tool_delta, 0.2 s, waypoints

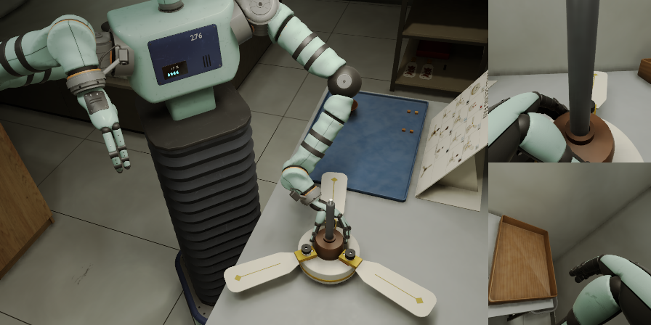R -281 527 638, 0 100 0, 38 0 -93, 81, tips 13 -10 103, 18 89 104, 3 90 105. L 140 1037 797, -7 73 -68, -100 -1 9, 76, tips 13 10 104, 17 -80 105, 3 -79 105. Base. Camera 1938, -6 67 74, 100 10 0

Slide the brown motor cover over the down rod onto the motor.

R500500500500500500500 L500500500500500500501t500500499i500498500m500498500 B500500500
